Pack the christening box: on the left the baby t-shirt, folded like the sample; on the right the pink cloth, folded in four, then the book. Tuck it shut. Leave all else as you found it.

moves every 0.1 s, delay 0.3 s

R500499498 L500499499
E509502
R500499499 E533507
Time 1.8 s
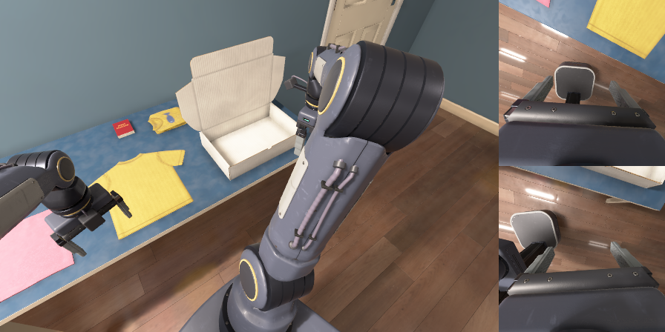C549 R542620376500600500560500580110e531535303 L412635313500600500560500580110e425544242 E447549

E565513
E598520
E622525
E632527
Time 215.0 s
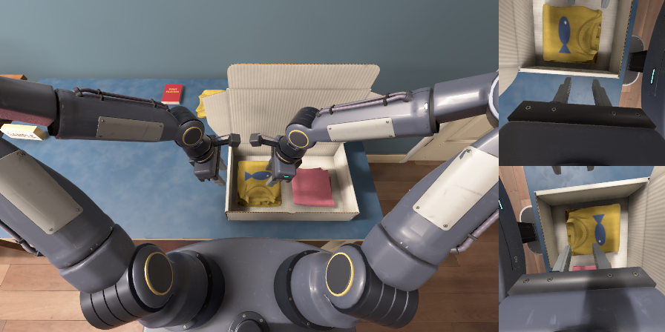C560 R513653329474597500502500600040e585549301 L480654329526597500498500400040e413547297 E500560

B507540498
B505530499
L502499499500500500500 B503521499
B501511500
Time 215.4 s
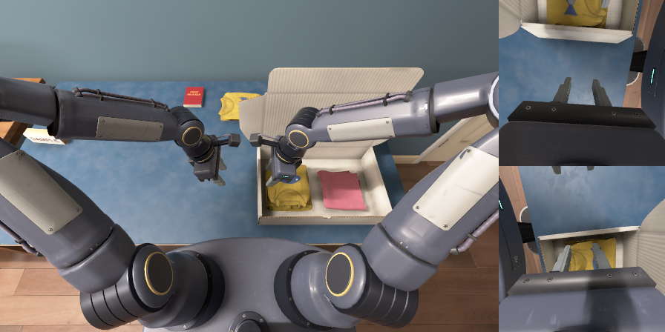C560 R514653329475597501502500600040e585549301 L480653329526597500498500400040e413547298 E500560

hold
hold
hold
hold
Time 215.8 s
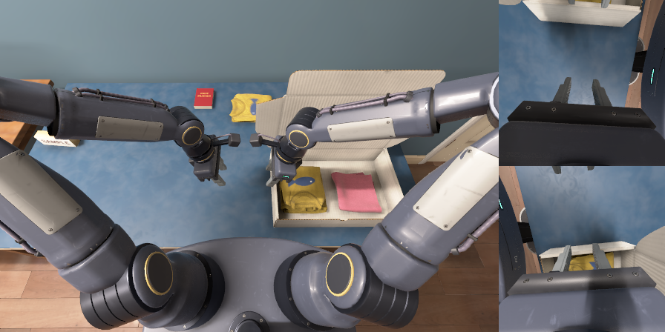C560 R514653329475597501502500600040e585549301 L480653329526597500498500400040e413547297 E500560

hold
hold
L500499500500499500540
L496499506500496500540
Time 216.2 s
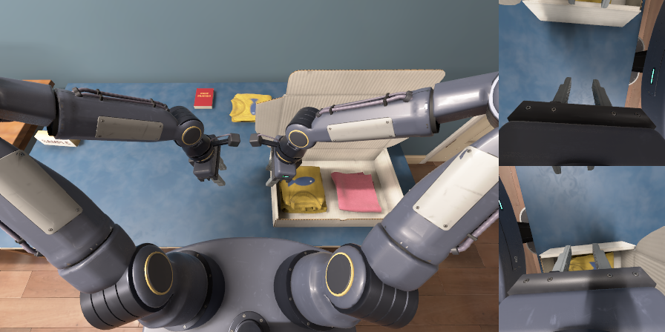C560 R513653329474597501502500600040e584549301 L479653329526597500498500400040e412548298 E500560

L492500513501493501540
L490500518501490501540
L490499520500489500540
L488500522500488501528
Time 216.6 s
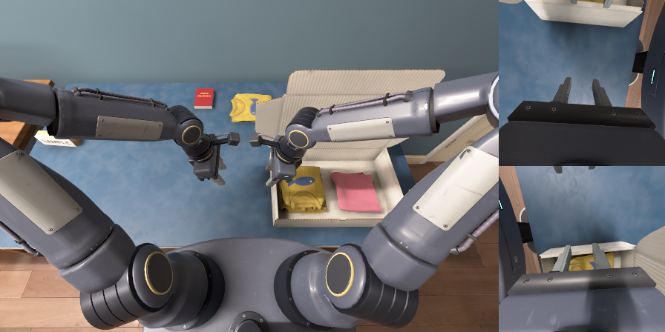C560 R513653329474597501502500600040e584549301 L479653331526597500501500400042e412548298 E500560

L488500523501487501500
L488500524501486501500
L487500526501485501500
L487500528501484501500
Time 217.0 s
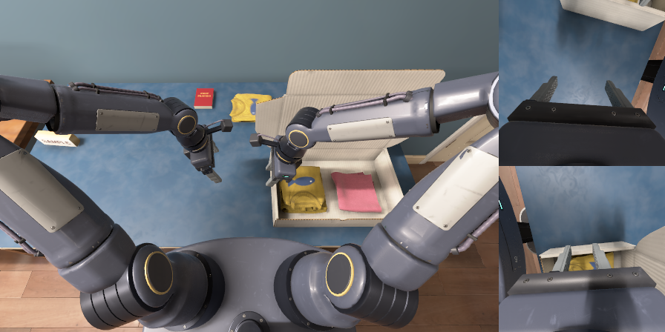C560 R513653329474597501502500600040e584549301 L474654340524597505517500401100e412548298 E500560

L487500529501483501500
L487500530501483501500
L487500531501482502500
L488500532501482502500
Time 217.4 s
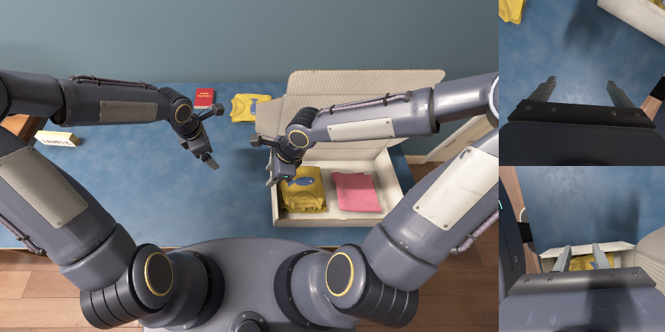C560 R513653329474597501502500600040e584549301 L468654352521597511539502408099e413549300 E500560

L488500534501482501500
L489501534502481501500
L490501534502481501500
L492501534503484499500
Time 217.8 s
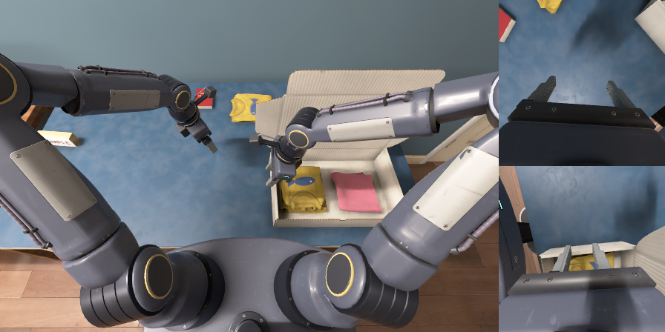C560 R513653329474597501502500600040e584549301 L463654365515597517562504422099e416550305 E500560

L492501535503485498500
L491502536504485498500e504515517
L492503536504486498500
L492504536504486498500
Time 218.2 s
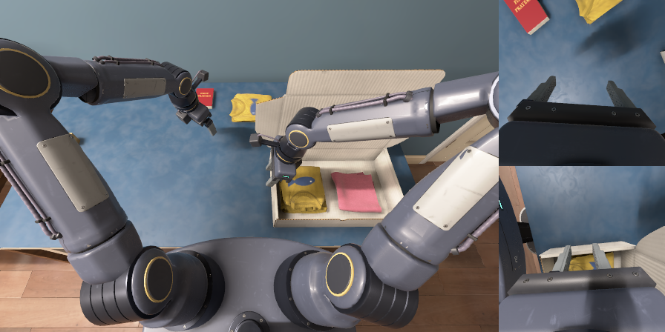C560 R513653329474597501502500600040e584549301 L458655381510597523581505441099e420554311 E500560

L493505536504486498500
L494505535504487498500
L495506534504487498500
L495507532504486498500
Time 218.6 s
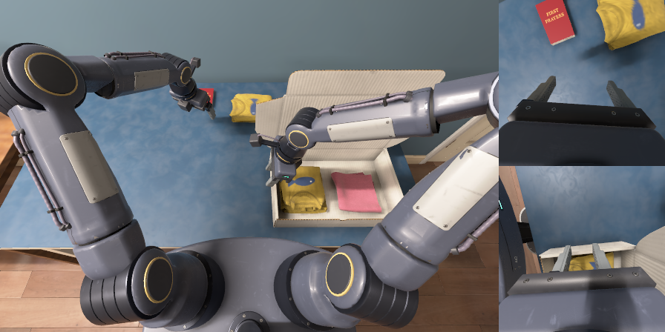C560 R513654329474597501502500600040e584549301 L455657397507595529592505461099e423561318 E500560

L496507530504487498500
L497507526504488498500
L497508523504488498500
L498508521503491498500
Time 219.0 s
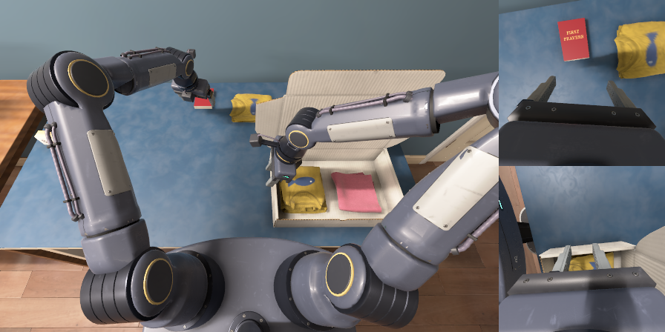C560 R513654329474597501502500600040e584549301 L452660412504594535598503481099e428569326 E500560

L499509520502494499500
L499512517
L500514514501499500500
L499515513
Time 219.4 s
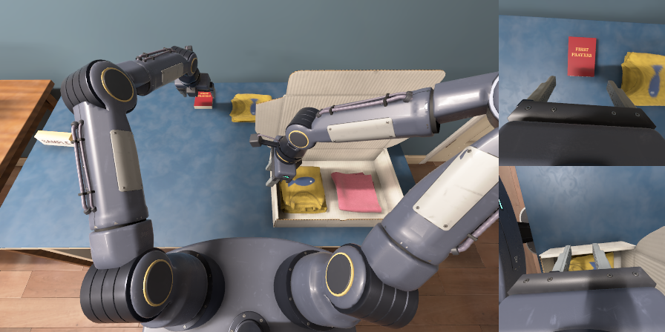C560 R513653329474597501502500600040e584549301 L451664423500592540600501498099e433576331 E500560

L499515511
L500514509
L500511507
L500506503
